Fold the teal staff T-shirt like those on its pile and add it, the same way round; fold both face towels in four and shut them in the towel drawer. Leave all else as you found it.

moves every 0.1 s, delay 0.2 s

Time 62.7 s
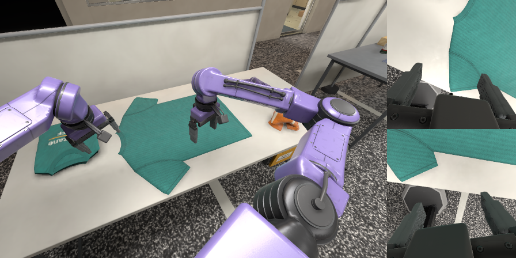C546 R510618360500600500573500568094e589574332 L428606344495592538570476567094e404556243 E457546

L516509534532495479500e481538489
L517505529532496475500e480538484
L520500523532497471500e481538483
L522496515531498467500e482539480
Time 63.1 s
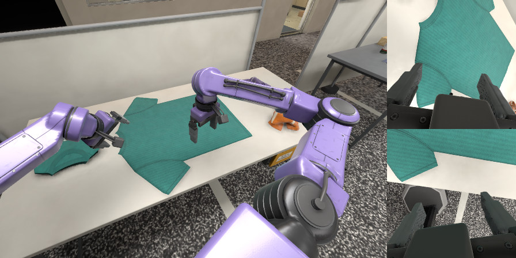C546 R510618360500600500573500568094e589574332 L433609354505577563561447559094e400565242 E457546

L517496506528499463500e482540476
L500497498525498462500e481533471
L477483491526499466500e478521463
L460455482531502475500e475505457
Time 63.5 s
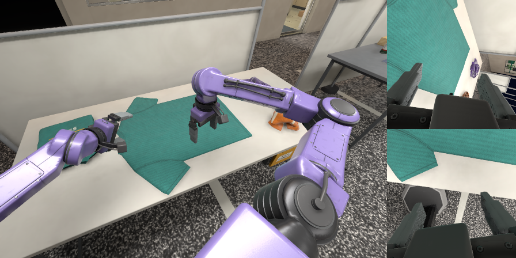C546 R510618360500600500573500568094e589574332 L439609359525548584535415538094e394577236 E457546

L458428468536508485500e474494449
Re500500500 L469418450535517494500e475486445
L485425432530526500500e479484443
L499445417520533507500e481482441
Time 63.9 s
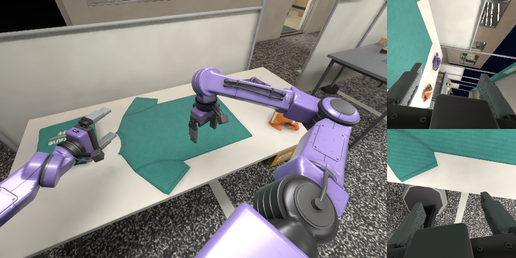C546 R510619360500600500573500568094e589574332 L428596354535511593511401507094e387581224 E457546

L506472407509537512500e486483441
L507498401498537518500e490486440
L502522399488534523500e495487443
L493541399479530528500e498490443
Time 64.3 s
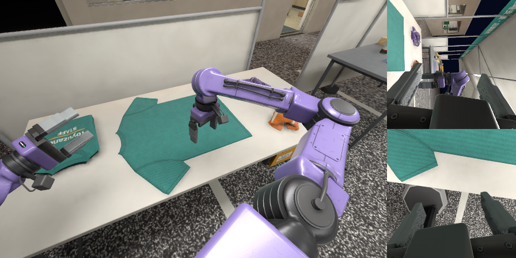C546 R510618360500600500573500568094e589574332 L427578329563494577514403481094e381576206 E457546

Re499501500 L481555401472523532500e502491446
L467563405466516535500e505492447
L453566409463508537500e507495452
L442563413462501538500e509497456
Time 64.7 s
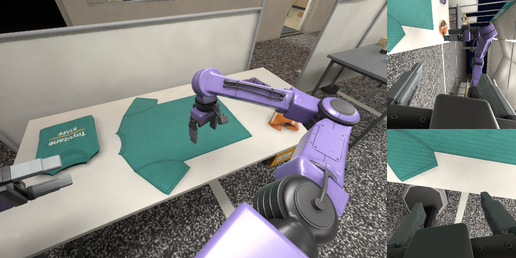C546 R510619360500600500573500568094e589574332 L425590299581528552537407493094e380573188 E457546

L433556418463494538500e511497457
L429548422465489538500e512497461
L427538427469486536500e512500466
L430527433472484534500e512501469
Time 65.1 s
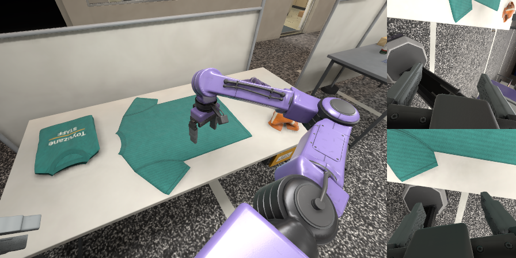C546 R510619360500600500573500568094e589574332 L408609272561573531569432524094e382572173 E457546

L434518439476483531500
L441511446480483529500
L449506453483484525500
L458502461487486521500
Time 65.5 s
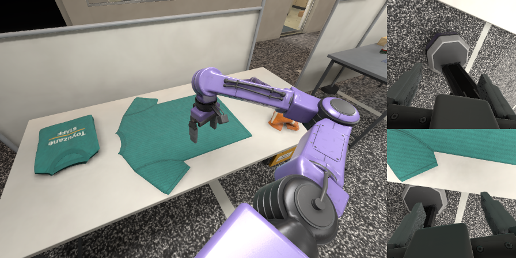C546 R510618360500600500573500568094e589574332 L387618251527595514580469552094e386572162 E457546

L467499470490489516500
L477498479493492512500
L486499487
hold
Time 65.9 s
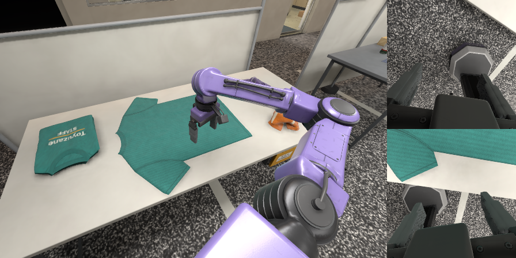C546 R510618360500600500573500568094e589574332 L374619239505600503575495566094e389572157 E457546

hold
hold
hold
E502501
E518507
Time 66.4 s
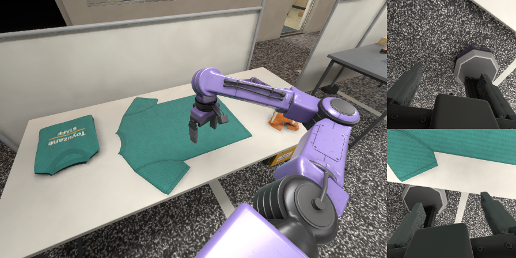C546 R510618360500600500573500568094e589574332 L372619237500600500573500568094e390572155 E457546

E547519
E583533
E612544
E626550
E621548
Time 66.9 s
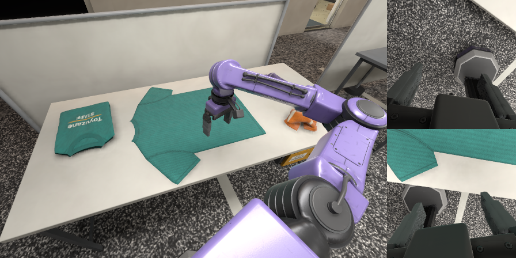C549 R529617358500600500582500557094e603573319 L374617256500600500582500557094e380571173 E465549

E598539
E562525
hold
hold
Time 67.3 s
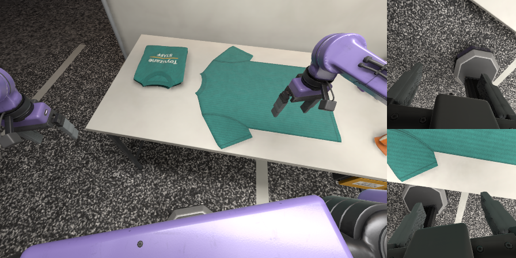C560 R585614332500600500599500511094e632569263 L401614317500600500599500511094e367567240 E494560

hold
hold
hold
hold
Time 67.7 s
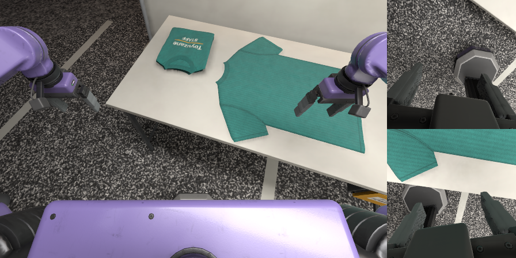C563 R596613323500600500600500500094e634569249 L411613328500600500600500500094e368567256 E500563

E499500
E486495
E462486
E430474
E398463
E371453
E350445
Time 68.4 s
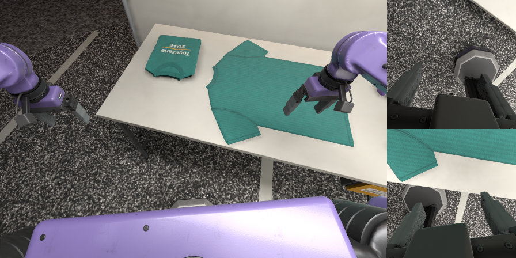C560 R585614333500600500599500512094e632569264 L400614316500600500599500512094e367567239 E493561

E337440
E334439
E341442
E357448
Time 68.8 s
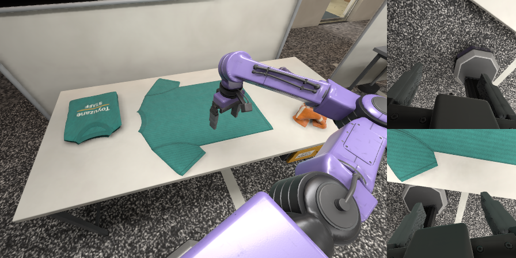C548 R518618359500600500577500564094e595573327 L372618245500600500577500564094e385571163 E460548

E382456
E413468
E447480
hold
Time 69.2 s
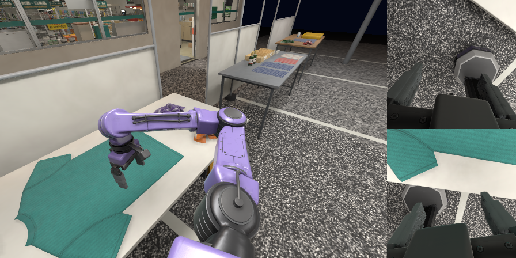C535 R440622343500600500525500597094e521577362 L388622165500600500525500597094e447576106 E425535

hold
hold
hold
hold
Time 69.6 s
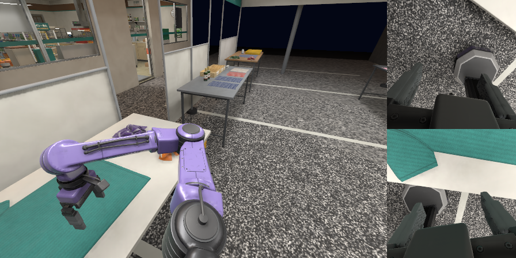C531 R420624330500600500507500600094e497579363 L402624145500600500508500600094e470577098 E414531

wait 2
B500500497
B500500492
B500500485
B500500478
R501500501 L500499501 B500500472
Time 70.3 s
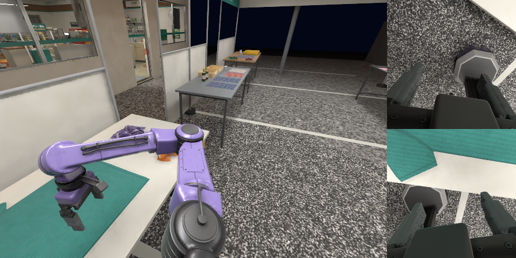C531 R420624329500600500507500600094e497579363 L402624145500600500507500600094e471577098 E414531

B500500466
B500500460
L500500501 B500500454
B500500449
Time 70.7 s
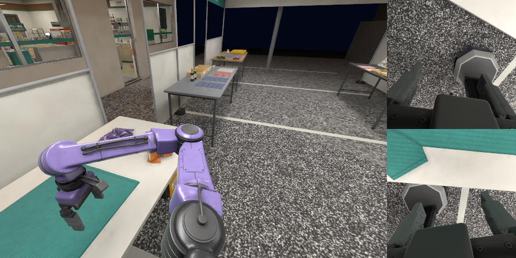C531 R420624329500600500507500600094e499579363 L402624145500600500507500600094e469577098 E414531

R501500501 B500500444
L500500501 B500500439
B500500435
B500500431
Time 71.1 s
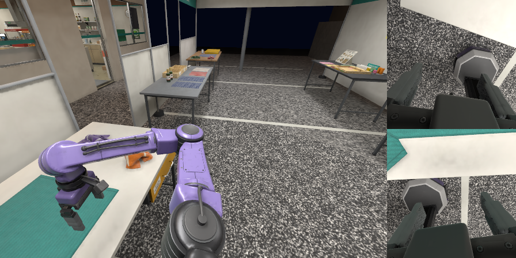C531 R420624329500600500507500600094e497579363 L402624145500600500507500600094e471577098 E414531

B500500427
B500500422
R501500500500501500500 B500500419
B500500417
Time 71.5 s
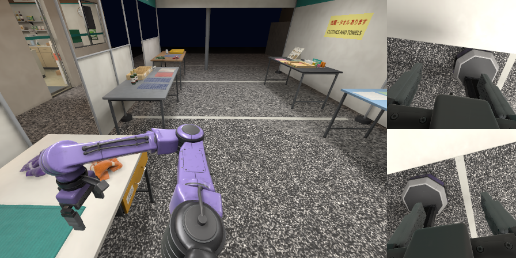C531 R420624330500600500507500600094e497579363 L402624145500600500507500600094e470577098 E414531

L500499501 B500500415
B500500412
B500500410
R500500501 L500500500 B500500409
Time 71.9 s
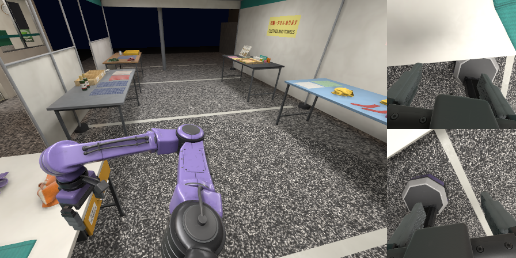C531 R421624330500600500508500600094e497579363 L402624145500600500507500600094e470577098 E414531

L500500500 B500500409
B500500409
L500500500 B500500409
B500500410
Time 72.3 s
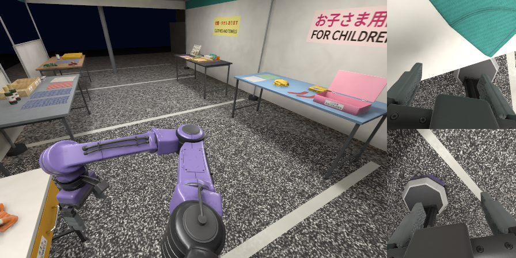C531 R421624330500600500508500600094e497579363 L402624146500600500507500600094e470577098 E414531

B500500411
B500500413
B500500414
B500500417
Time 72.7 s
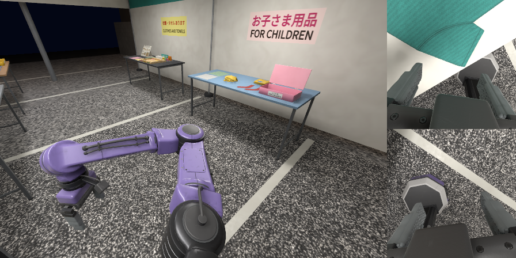C531 R421624330500600500508500600094e497579363 L402624146500600500507500600094e470577098 E414531

B500500420
B500500424
B500500427
R500500499 B500500431
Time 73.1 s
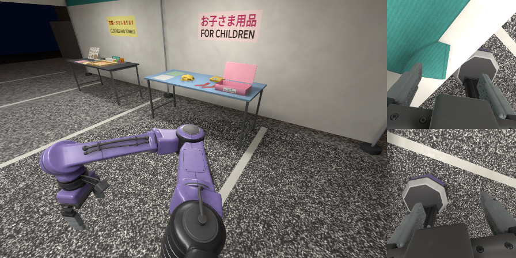C531 R421624330500600500508500600094e497579363 L402624146500600500507500600094e470577098 E414531

L501500499 B500500436
B500500441
B500500446
R500499499 B500500451
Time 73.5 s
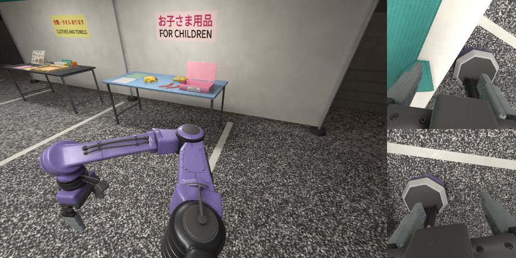C531 R421624330500600500508500600094e497579363 L402624146500600500507500600094e470577098 E414531

B500500456
B500500462
L500500499 B500500468
B500500474
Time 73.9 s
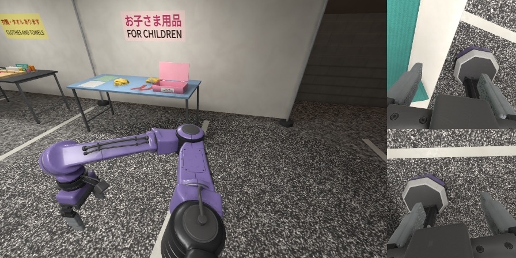C531 R420624329500600500508500600094e497579363 L402624145500600500507500600094e470577098 E414531

R499500499 B500500480
B500500487
R499500499500499500500 L501500499 B500500493
B504500498
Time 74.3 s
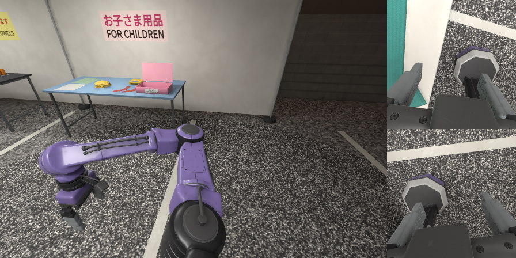C531 R420624329500600500508500600094e497579363 L402624145500600500507500600094e470577098 E414531

B513500500
B526500501
B538500501
B550500500
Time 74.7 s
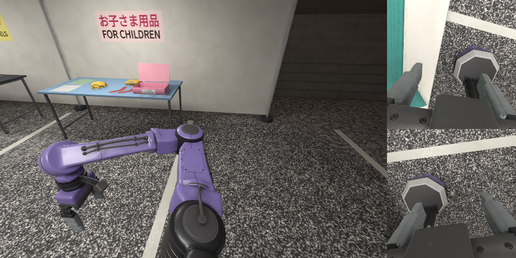C531 R420623329499600500507500600094e495579363 L402623145500600500507500600094e469577098 E414531

B558500500
B564500500
B567500500
B568500500
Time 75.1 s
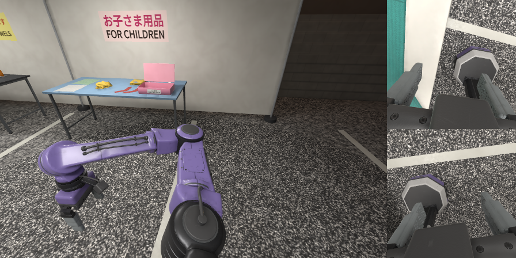C531 R420624329500600500507500600094e496579363 L402624145500600500507500600094e471577097 E414531

B565500500
B559500500
B551500500
B540500500
